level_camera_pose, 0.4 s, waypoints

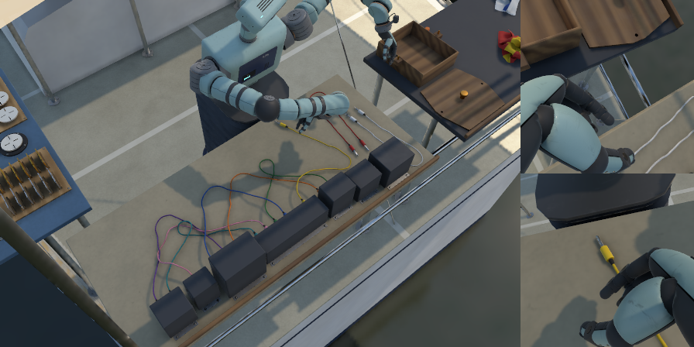R 107 1545 1199, -61 60 -51, -22 49 84, 18, tips 13 18 104, 13 61 105, 6 36 63. L 462 1408 1427, -18 50 -85, -65 -71 -27, 18, tips 13 -18 104, 13 -61 105, 5 -36 63. Base. Camera 1628, -3 84 54, 100 3 0
R527886550439560449478549584018t500500500i500500500m500500500 L616852607482550415435429473018t500500500i500500500m500500500 B500500500

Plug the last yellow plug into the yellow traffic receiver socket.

R524890557426566491512527596018i500501500 L615852607482550415435429473018
